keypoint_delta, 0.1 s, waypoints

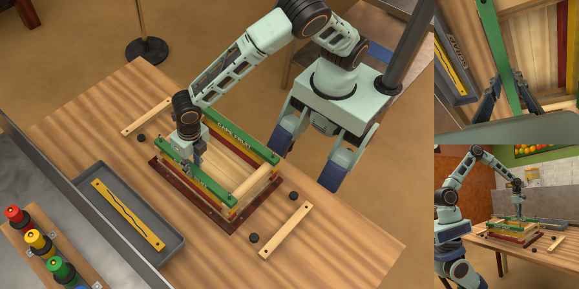R -83 1019 641, 0 100 0, 69 0 72, 27. Base. Camera 1154, -1 81 58, 100 1 0

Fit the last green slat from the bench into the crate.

R500499501483500480517501517 B500500500
